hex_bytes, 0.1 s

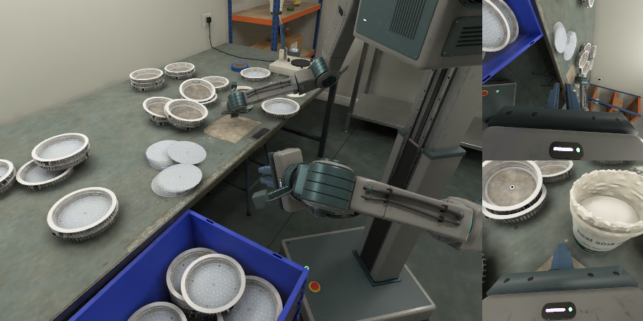R -54 645 1273, -17 61 77, 98 0 22, 0. L 51 409 504, -39 51 77, -20 -86 47, 12. Camera 1412, 0 59 81, 100 1 0

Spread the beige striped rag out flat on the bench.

8047F980E800800800FF48007FD7FB800800800E31
